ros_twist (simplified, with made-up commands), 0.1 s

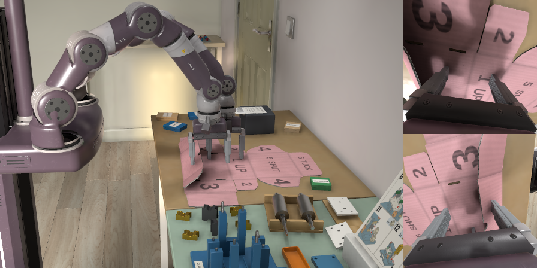R 471 -51 44, 3 2 -100, -100 1 -3, 94. L 530 43 17, 0 -22 -98, 100 0 0, 93. Base. Camera 327 -1466 646, 8 94 -34, 100 -8 1

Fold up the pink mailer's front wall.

right_twist: {linear: {x: 0.002, y: 0.001, z: -0.026}, angular: {x: 0.00, y: 0.00, z: 0.00}}
right_gripper: {position: 0.094}
left_twist: {linear: {x: 0.000, y: 0.000, z: 0.000}, angular: {x: 0.00, y: 0.00, z: 0.00}}
left_gripper: {position: 0.094}
cmd_vel: {linear: {x: 0.000, y: 0.000}, angular: {z: 0.00}}
